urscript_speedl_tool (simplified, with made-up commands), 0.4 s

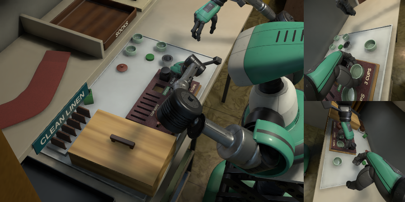R 225 907 1159, 0 100 -1, -83 0 -55, 62, tips 15 8 125, 24 85 125, 6 85 125, -10 40 66, -21 39 60. L 135 1015 981, 2 100 1, 33 0 -94, 47, tips 15 -14 125, 24 -77 126, 6 -77 125, -10 -43 56, -22 -42 51. Base. Camera 1866, 0 76 65, 100 0 0

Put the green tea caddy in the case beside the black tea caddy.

right: speedl(in_tool([0.000, 0.000, 0.000, 0.00, 0.00, 0.00]), a=5)
right: rq_move(91)
right: set_thumb([0.000, 0.000, 0.000])
right: set_index([0.000, 0.000, 0.000])
right: set_middle([0.000, 0.000, 0.000])
right: set_ring([0.000, 0.000, 0.000])
right: set_little([0.000, 0.000, 0.000])
left: speedl(in_tool([-0.040, 0.006, -0.089, 0.00, 0.00, -0.16]), a=5)
left: rq_move(91)
left: set_thumb([0.000, 0.012, 0.000])
left: set_index([0.000, -0.015, 0.000])
left: set_middle([0.000, -0.016, 0.000])
left: set_ring([0.000, 0.007, 0.015])
left: set_little([-0.001, 0.003, 0.011])
set_base([0.000, 0.000, 0.000])
